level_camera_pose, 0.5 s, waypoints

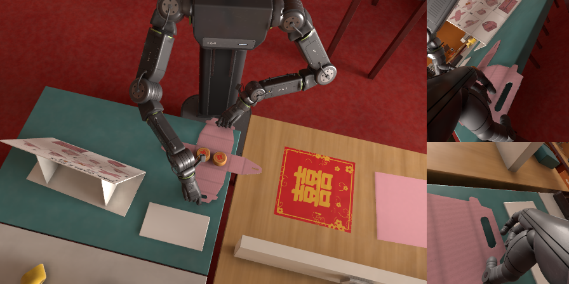R -11 1316 415, -5 99 11, 40 12 -91, 25, tips 13 14 91, 13 68 93, 5 36 63, -8 34 56, -18 33 50. L 112 1332 737, -18 97 -13, 77 22 60, 25, tips 15 -13 91, 14 -64 91, 5 -37 63, -8 -34 56, -18 -33 50. Base. Camera 1332, 4 90 44, 100 -5 0
R497829354495599511540512409025t500500500i500500500m500500500r500500500l500500500 L528833434482597487577522560025t500500500i500500500m500500500r500500500l500500500 B500500500

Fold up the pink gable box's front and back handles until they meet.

R497832353495599512540513409021i501492497 L528833435482597487577523560022t498498500
